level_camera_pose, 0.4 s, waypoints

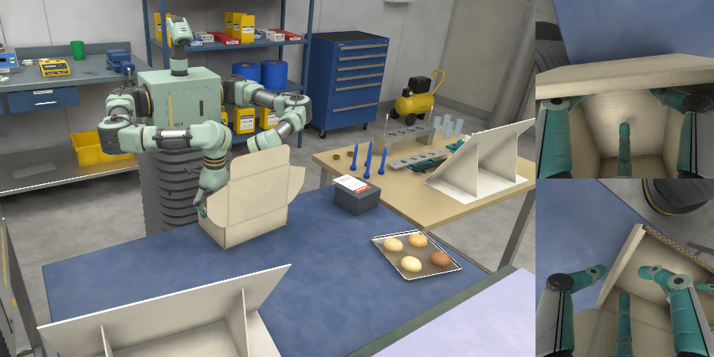R -127 674 1043, 0 100 0, 82 0 58, 50, tips 0 -37 147, 27 15 147, -27 15 146. L 3 739 1136, 0 100 0, 87 0 -49, 80, tips 0 48 146, 42 -24 147, -42 -24 146. Base. Camera 764, 2 47 88, 100 -4 0
R468668511500600500582500558050t500500500i500500500m500500500 L501685534500600500587500451080t500500500i500500500m500500500 B500500500

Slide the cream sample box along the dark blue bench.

R468666511500600500580500559047t500505500i501501500m499500500 Lm501500500
